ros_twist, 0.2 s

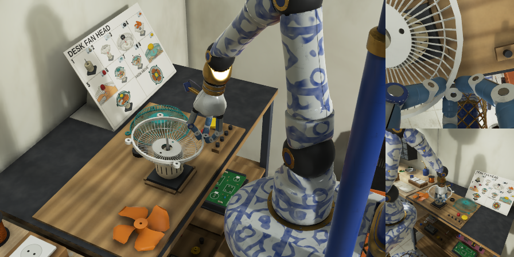R 380 -117 130, 15 13 -98, -71 -68 -20, 13, tips 0 -12 145, 13 9 146, -14 8 146. Base. Camera -107 801 960, 39 -69 -61, -88 -47 -4

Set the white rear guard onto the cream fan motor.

twist: {linear: {x: 0.000, y: 0.000, z: 0.031}, angular: {x: 0.00, y: 0.00, z: 0.00}}
gripper: {position: 0.015}
thumb: {thumb_x: 0.000, thumb_y: 0.000, thumb_z: 0.000}
index: {index_x: 0.000, index_y: 0.000, index_z: 0.000}
middle: {middle_x: 0.005, middle_y: 0.006, middle_z: 0.001}
cmd_vel: {linear: {x: 0.000, y: 0.000}, angular: {z: 0.00}}
